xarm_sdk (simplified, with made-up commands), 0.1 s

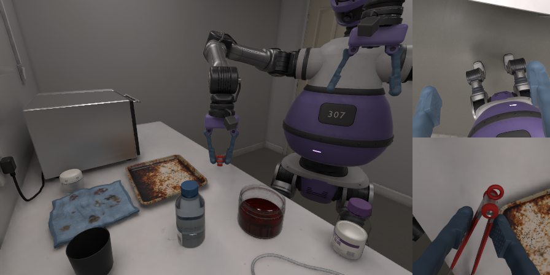R 606 -262 98, 10 5 -99, 46 -89 0, 22. L 479 23 294, 0 0 -100, 0 -100 0, 100. Camera 1048 -32 346, -79 -50 -35, -53 85 0
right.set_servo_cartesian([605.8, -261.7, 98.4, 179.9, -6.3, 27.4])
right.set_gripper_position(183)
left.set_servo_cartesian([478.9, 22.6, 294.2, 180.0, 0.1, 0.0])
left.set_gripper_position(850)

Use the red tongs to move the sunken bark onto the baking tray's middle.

right.set_servo_cartesian([603.9, -263.5, 134.1, 180.0, -14.5, 26.9])
right.set_gripper_position(171)
left.set_servo_cartesian([478.7, 22.8, 294.4, 180.0, 0.0, 0.0])
